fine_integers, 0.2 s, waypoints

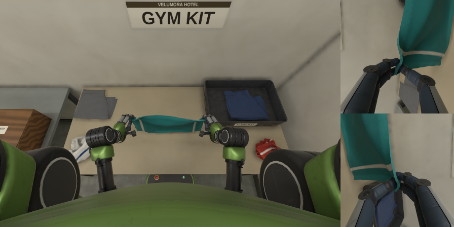R 399 -185 340, 84 23 -49, 50 0 86, 0, tips 0 -7 143, 12 2 145, -12 0 145. L 401 207 341, 84 -22 -49, -51 0 -86, 0, tips 0 8 145, 12 -3 146, -12 -3 147. Base. Head 0 64. Camera 92 0 1028, 44 0 -90, 0 -100 0
39926,-18502,33992,15267,17415,11251,0,0,-707,14334,1152,174,14485,-1151,-32,14516,40058,20661,34054,-15254,17419,-11182,0,0,811,14507,1152,-318,14579,-1151,-327,14698,0,0,0,-13,11165

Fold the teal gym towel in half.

39195,-19407,31270,16006,16749,9605,52,0,2015,12543,1152,-1924,13171,-1151,-2205,13190,39167,20633,31257,-16016,16737,-9530,0,0,-2195,12509,1151,1954,13188,-1152,2269,13083,8,65,1,-20,11165
